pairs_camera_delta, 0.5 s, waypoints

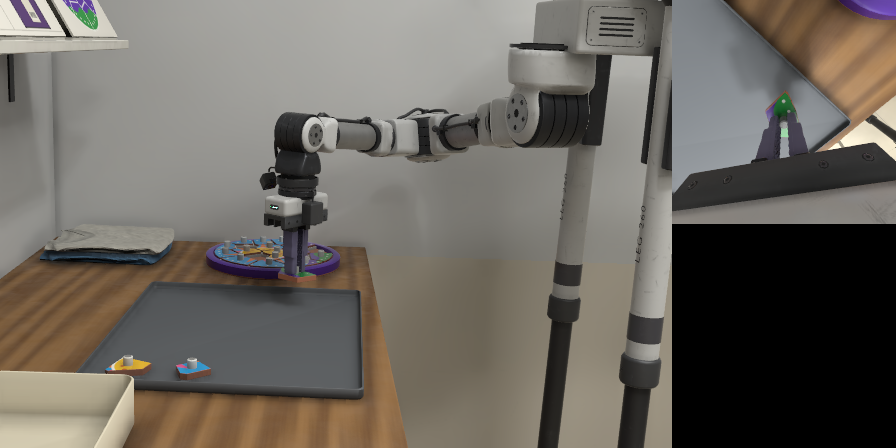R -70 70 1501, -4 98 20, 61 -13 78, 11. Base. Camera 1184, 4 -98 -20

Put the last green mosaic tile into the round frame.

position x=+22 y=-41 z=+207 rotation rx=-0.7 ry=+19.0 rz=+4.0 grip=-11
